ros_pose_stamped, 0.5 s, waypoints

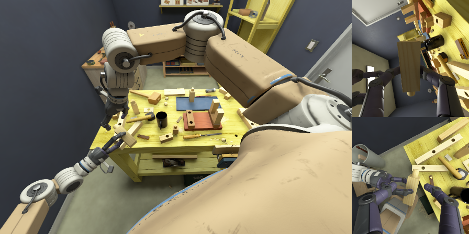R 479 -61 1191, 30 27 -91, 42 -90 -13, 60, tips 0 -39 146, 0 38 147. L 465 -56 1101, 22 -98 0, 32 7 -94, 31, tips 0 24 145, 0 -24 146. Base. Head -40 48. Camera 77 -51 1573, 51 -43 -74, -64 -77 0
right_pose: {position: {x: 0.4790, y: -0.0609, z: 1.1913}, orientation: {x: -0.958, y: -0.198, z: -0.178, w: 0.106}}
right_gripper: {position: 0.0601}
right_thumb: {thumb_x: 0.0000, thumb_y: -0.0386, thumb_z: 0.1461}
right_index: {index_x: 0.0000, index_y: 0.0381, index_z: 0.1465}
left_pose: {position: {x: 0.4645, y: -0.0564, z: 1.1008}, orientation: {x: 0.039, y: 0.706, z: -0.680, w: 0.195}}
left_gripper: {position: 0.0313}
left_thumb: {thumb_x: 0.0000, thumb_y: 0.0235, thumb_z: 0.1452}
left_index: {index_x: 0.0000, index_y: -0.0244, index_z: 0.1460}
base: {forward: 0.0000, left: 0.0000, turn_left: 0.000}
head: {pan: -0.697, tilt: 0.836}

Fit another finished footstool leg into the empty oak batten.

right_pose: {position: {x: 0.4649, y: -0.0621, z: 1.1953}, orientation: {x: -0.973, y: -0.154, z: -0.173, w: 0.025}}
right_thumb: {thumb_x: 0.0000, thumb_y: -0.0384, thumb_z: 0.1459}
right_index: {index_x: 0.0000, index_y: 0.0383, index_z: 0.1465}
left_pose: {position: {x: 0.4637, y: -0.0573, z: 1.1003}, orientation: {x: -0.343, y: 0.618, z: -0.688, w: -0.167}}
left_gripper: {position: 0.0164}
left_thumb: {thumb_x: 0.0000, thumb_y: -0.0030, thumb_z: 0.1344}
left_index: {index_x: 0.0000, index_y: 0.0135, index_z: 0.1281}
head: {pan: -0.696, tilt: 0.836}
